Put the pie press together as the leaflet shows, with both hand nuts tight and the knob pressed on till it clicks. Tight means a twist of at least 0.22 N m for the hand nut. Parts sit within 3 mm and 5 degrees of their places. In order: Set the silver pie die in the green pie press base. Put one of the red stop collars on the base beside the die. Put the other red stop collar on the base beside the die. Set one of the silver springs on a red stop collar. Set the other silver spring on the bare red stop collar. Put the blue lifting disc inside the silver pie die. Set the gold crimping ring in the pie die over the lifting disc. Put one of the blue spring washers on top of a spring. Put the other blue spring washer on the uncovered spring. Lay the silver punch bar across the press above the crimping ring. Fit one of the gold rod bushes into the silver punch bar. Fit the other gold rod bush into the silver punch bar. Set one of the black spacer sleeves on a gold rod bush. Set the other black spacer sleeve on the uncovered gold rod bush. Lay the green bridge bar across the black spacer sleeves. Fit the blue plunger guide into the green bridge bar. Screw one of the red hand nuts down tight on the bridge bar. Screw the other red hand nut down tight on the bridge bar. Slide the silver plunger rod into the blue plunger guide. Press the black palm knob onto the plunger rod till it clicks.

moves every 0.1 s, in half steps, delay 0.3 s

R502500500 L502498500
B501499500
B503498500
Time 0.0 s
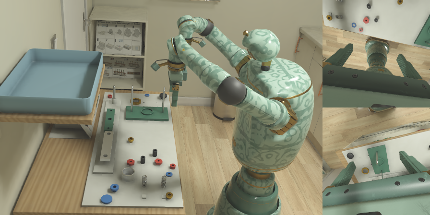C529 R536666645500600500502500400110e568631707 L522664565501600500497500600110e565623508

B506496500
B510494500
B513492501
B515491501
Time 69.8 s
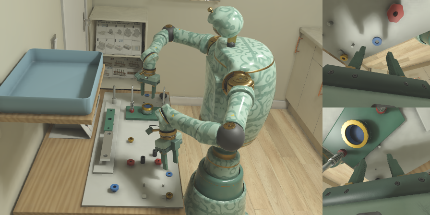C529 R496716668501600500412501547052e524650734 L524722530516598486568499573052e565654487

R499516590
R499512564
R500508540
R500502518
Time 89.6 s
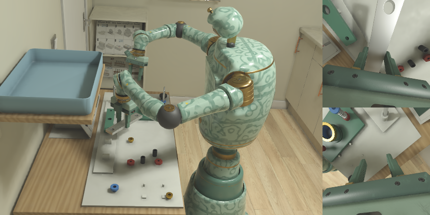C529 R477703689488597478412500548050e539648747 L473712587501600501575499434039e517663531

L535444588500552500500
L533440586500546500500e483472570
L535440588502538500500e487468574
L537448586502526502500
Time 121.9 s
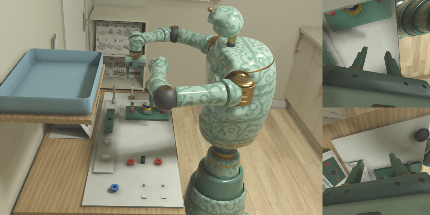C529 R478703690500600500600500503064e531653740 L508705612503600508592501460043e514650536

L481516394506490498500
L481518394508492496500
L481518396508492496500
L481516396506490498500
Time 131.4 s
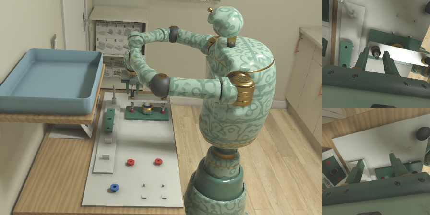C529 R476702689500600500600500503064e529653738 L478703645499597525600500504035e510650566

R419480419 L495512386494494498500
R421482417 L493516384492494498500
R433492411 L493516386492494498500
R447504403 L495516386492494498500
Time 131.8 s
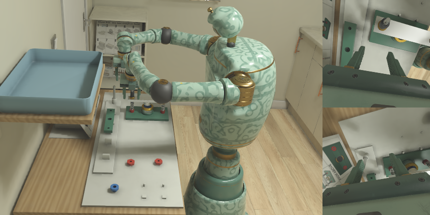C529 R462699675501600500600499503064e516651723 L477701627499597524600500506055e511649549

R467520398 L495516386492494498500
R487534394 L495516386494494498500
R507546398 L495516388494492498500
R519552402 L495514388492492498500
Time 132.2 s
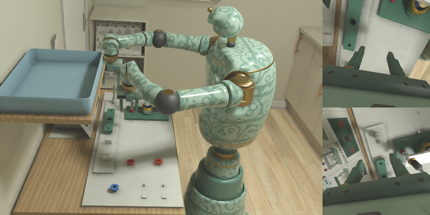C529 R448698657501600500600499503064e507648698 L476705603499598519599499510055e516650531

R521552408498500502500 L495516388492494498500
R519546418 L493516388492494500500
R515534438 L493516386492494500500
R510518462 L495514388492494500500
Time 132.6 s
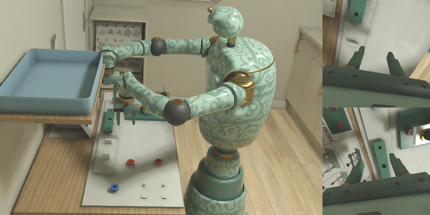C529 R448706636501600500600499503064e505653680 L475708579499599515599499515055e524652517

R504508484 L495514388494492498500
R502502496 L495514388494492498500
L493516388492494498500
L493516388492494500500e526498478
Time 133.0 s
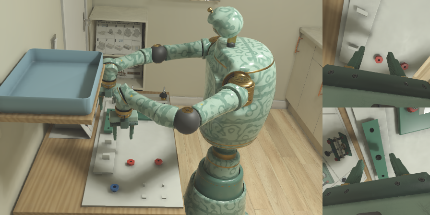C529 R451714622500600500600500503064e507657669 L473712555499600510598499519055e532653507

L495514390492494500500
L495514390494494500500
L495514396494494500500
L495512408494494500500
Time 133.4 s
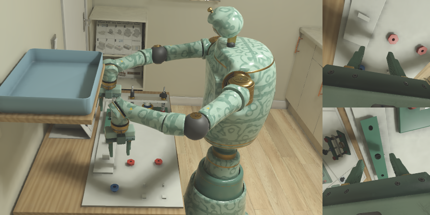C529 R451714622500600499600500503064e507657668 L472715532500600505597499524055e539654501

L497508436494496500500
L498504458496496500500
L500500480
hold
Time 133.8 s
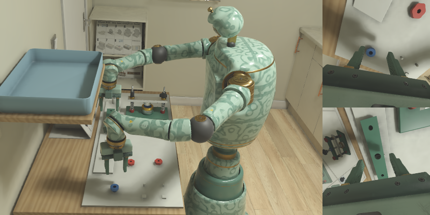C529 R451714621500600499600500503064e507657668 L471718510500600502596499528055e542655499

hold
hold
hold
hold
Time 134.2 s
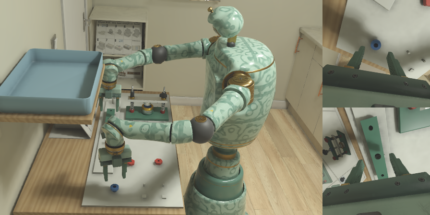C529 R451714622500600499600500503064e507657668 L470719505500600500595500530055e542656499

L500498502
hold
L500498502
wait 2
R502508500
R502518500
R504532500500500498500
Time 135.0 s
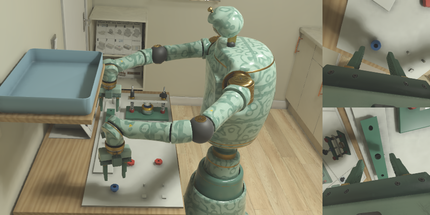C529 R451714622500600499600500503064e507657668 L470719505500600500595500530055e542656499

R504542498
R504544498
R502538500
R502528502
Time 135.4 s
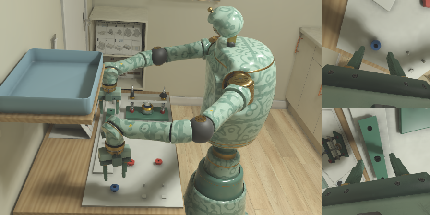C529 R452719621501600499600499503064e508659667 L470719505500600500595500530055e542656499

R502516500
R502508500
hold
hold
